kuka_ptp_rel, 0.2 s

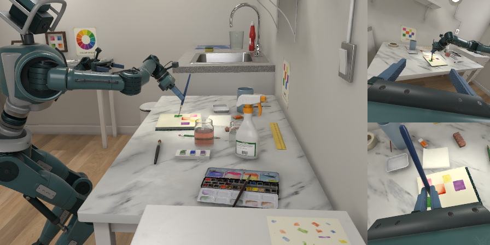R joints 81 13 -79 73 -141 92 83, 643 -97 109, 57 -29 -77, -46 -89 0, 9. L joints -1 46 28 108 -60 69 -54, 438 326 206, 55 -83 -7, -84 -55 1, 110. Torso joints 261. Base. Camera -7 -1590 507, 38 87 -31, 91 -41 -3

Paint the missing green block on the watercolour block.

R: PTP_REL {A1 0.24, A2 -0.32, A3 0.08, A4 -2.13, A5 0.09, A6 -1.27, A7 -1.25}
R: GRIP(0.0)
